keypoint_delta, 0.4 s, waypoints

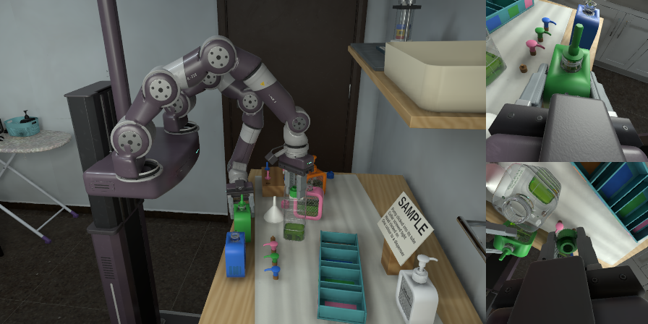R 142 522 979, 2 100 0, 67 -1 -75, 31. L -21 654 1079, 8 35 -93, -100 2 -8, 58. Base. Camera 742, -1 40 92, 100 3 0

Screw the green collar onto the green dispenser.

R426465543513499470485499541 L500500500510501501490502499 B500500500
